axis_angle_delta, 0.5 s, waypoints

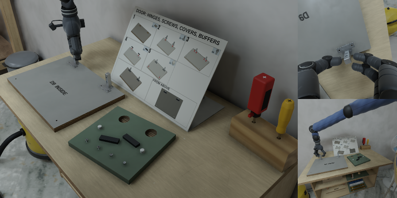R 912 85 52, 0 -1 -100, 81 58 0, 26, tips 0 -25 158, 15 24 160, -15 23 160. Base. Camera -70 -589 662, 76 28 -59, 33 -94 -1

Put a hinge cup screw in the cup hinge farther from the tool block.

position: -0.5 -0.2 4.5; rotation: -0.06 0.33 0.94 1.0; gripper: 1.9; thumb: 0.0 0.5 0.0; index: 0.0 -0.5 -0.1; middle: 0.0 -0.4 0.0
base: 0.0 0.0 0.0
